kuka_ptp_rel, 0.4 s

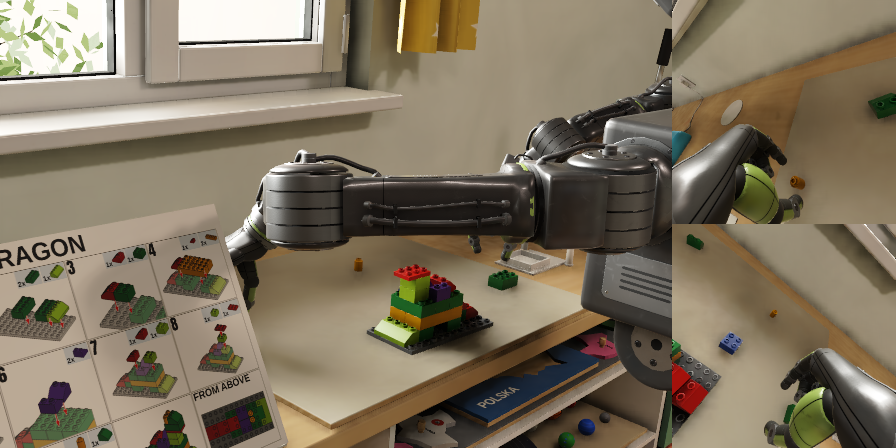R joints 95 46 -101 131 53 -81 91, 418 -134 101, -5 0 -100, 100 -2 -5, 27, tips 15 16 124, 15 74 125, 6 43 74, -10 40 66, -21 39 59. L joints 86 52 -99 96 48 -78 94, 563 326 55, 1 0 -100, -76 -65 -1, 26, tips 15 -19 124, 15 -75 125, 6 -44 74, -10 -40 66, -21 -39 60. Torso joints 308. Base. Camera -398 1085 558, 67 -69 -28, -70 -71 6

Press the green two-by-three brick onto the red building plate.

R: PTP_REL {A1 -3.37, A2 12.29, A3 -3.78, A4 -2.73, A5 -7.13, A6 11.20, A7 -9.81}
R: GRIP(28.9)
R: SET_thumb({thumb_x 0.1, thumb_y 1.2, thumb_z 0.0})
R: SET_little({little_x -1.0, little_y 0.5, little_z 0.5})
L: PTP_REL {A1 -0.01, A2 -0.04, A3 0.00, A4 -0.10, A5 0.03, A6 0.04, A7 -0.05}
L: GRIP(26.0)
